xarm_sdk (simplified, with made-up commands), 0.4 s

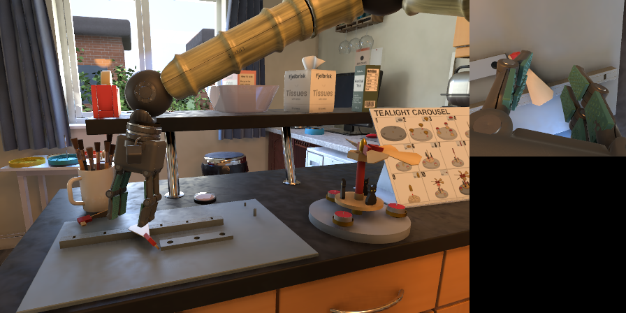R 827 -29 85, 7 19 -98, 80 58 17, 50. Base. Camera 293 206 311, 70 -68 -21, -69 -72 0
arm.set_servo_cartesian([826.8, -28.6, 84.6, 170.3, -6.5, 127.3])
arm.set_gripper_position(380)
base.move(0.0, 0.0, 0.0)

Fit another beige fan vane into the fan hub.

arm.set_servo_cartesian([821.7, -19.7, 83.4, 190.5, 7.1, 154.3])
